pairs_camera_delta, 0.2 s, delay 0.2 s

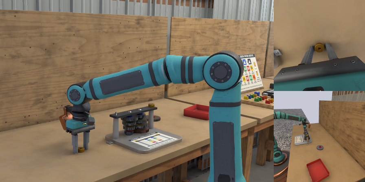R -224 228 1412, -3 98 20, -66 13 -74, 42. Camera 525, 3 -98 -20

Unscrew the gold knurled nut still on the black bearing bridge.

position x=+4 y=-60 z=-10 rotation rx=-0.4 ry=+21.5 rz=+4.1
